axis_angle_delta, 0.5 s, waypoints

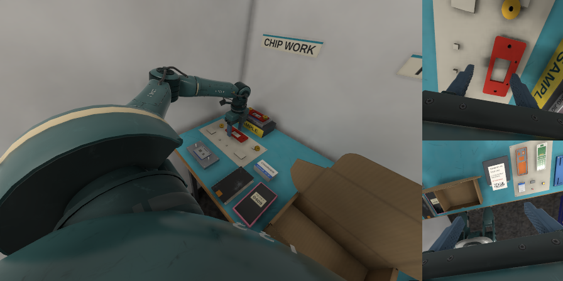R 372 -256 406, 0 0 -100, 0 -100 0, 110. L 513 424 44, -1 0 -100, 100 0 -1, 66. Base. Head 52 44. Camera 80 65 501, 45 57 -69, 79 -62 0

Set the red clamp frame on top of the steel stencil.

right position: 0.0 0.0 0.0
left position: 1.5 0.1 0.0; rotation: 0.44 -0.90 0.04 0.3
base: 0.0 0.0 0.0
head: -0.1 0.0
